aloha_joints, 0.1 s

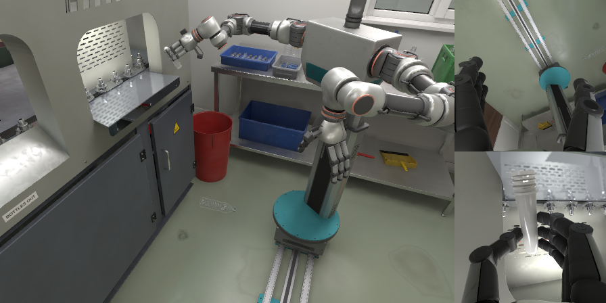R joints 85 72 -85 118 33 -87 -2, 641 -536 1247, 63 -52 -57, 64 77 0, 18, tips 0 -19 144, 23 17 146, 0 17 146, -23 17 146. L joints 95 55 -82 77 -90 102 -68, 593 395 1195, 0 0 -100, 0 -100 0, 126, tips 0 76 145, 23 -74 147, 0 -74 147, -23 -74 147. Torso joints 818. Base. Camera 1192 802 1712, -45 -67 -59, -84 54 3
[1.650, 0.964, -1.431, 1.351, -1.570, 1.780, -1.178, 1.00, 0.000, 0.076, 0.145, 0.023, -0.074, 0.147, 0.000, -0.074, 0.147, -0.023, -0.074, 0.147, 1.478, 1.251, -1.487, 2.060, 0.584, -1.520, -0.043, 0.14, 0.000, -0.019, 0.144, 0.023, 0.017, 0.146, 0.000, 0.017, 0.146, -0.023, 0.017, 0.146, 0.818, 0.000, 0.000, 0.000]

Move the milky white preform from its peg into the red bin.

[1.653, 0.962, -1.430, 1.350, -1.570, 1.784, -1.178, 1.00, 0.000, 0.076, 0.145, 0.023, -0.074, 0.147, 0.000, -0.074, 0.147, -0.023, -0.074, 0.147, 1.483, 1.319, -1.488, 2.166, 0.688, -1.626, 0.039, 0.03, 0.000, -0.004, 0.138, 0.023, 0.011, 0.144, 0.000, 0.008, 0.143, -0.023, 0.009, 0.143, 0.817, 0.000, 0.000, 0.000]
